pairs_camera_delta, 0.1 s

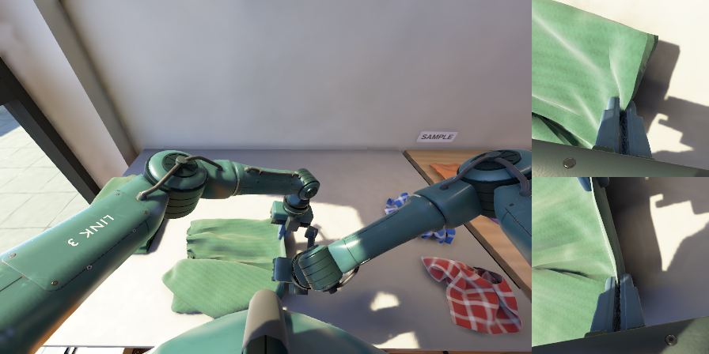R 53 258 539, -20 47 86, 98 16 14, 4. L 52 179 626, -20 78 60, 98 15 14, 5. Base. Head 0 41. Camera 1404, 0 -75 -66

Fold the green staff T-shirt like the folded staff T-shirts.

R: position x=+16 y=+12 z=+9 rotation rx=+0.0 ry=+1.7 rz=-1.9 grip=-2 | L: position x=+14 y=+11 z=+11 rotation rx=+0.5 ry=+1.7 rz=-1.9 grip=-5 | base forward=+0 left=+0 turn_left=+0.0 | head pan=+0.0 tilt=+0.1
